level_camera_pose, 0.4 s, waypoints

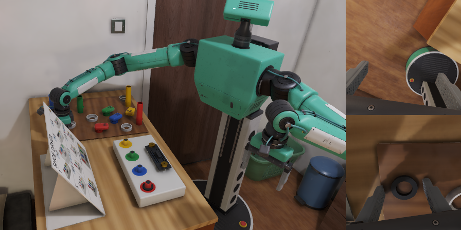R -438 811 1140, 1 100 1, -52 -1 85, 62. L 330 553 657, 1 100 0, -71 0 71, 110. Base. Camera 833, 5 49 87, 99 -11 0
R391703535501600501448499585062 L583638414501600500429500571110 B500500500

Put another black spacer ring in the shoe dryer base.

R391703535501600501448499585034 L583638414500600500429500571110
